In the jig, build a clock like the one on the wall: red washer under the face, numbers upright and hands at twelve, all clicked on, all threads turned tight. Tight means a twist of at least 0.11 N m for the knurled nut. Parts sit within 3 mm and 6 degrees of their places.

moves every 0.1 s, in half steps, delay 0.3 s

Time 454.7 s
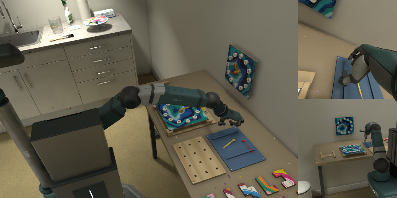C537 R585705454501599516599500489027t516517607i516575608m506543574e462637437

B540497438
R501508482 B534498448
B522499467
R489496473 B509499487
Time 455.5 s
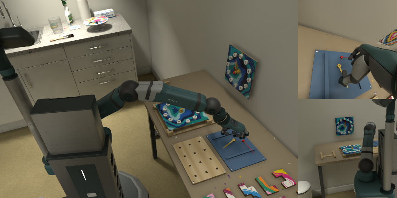C537 R584705436505599513593500464027t516517607i516575608m506543574e462638445

hold
hold
R489502476 B500500500
R489502473504502498500
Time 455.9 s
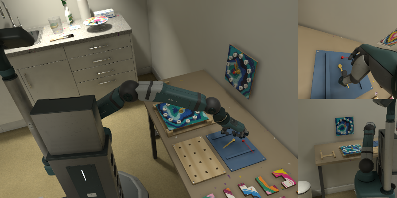C537 R584705436505599513594500465027t516517607i516575608m506543574e462638446

R491500472507504498500
hold
hold
hold
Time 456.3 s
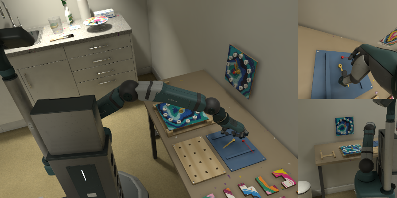C537 R584706436505599514593500463027t516517607i516575608m506543574e461637446

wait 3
R496518480503498497500t501506500i501495500
R504536484503496494500
R505542486501494493500t501505499i501495499
R502538483500494494500i500495500
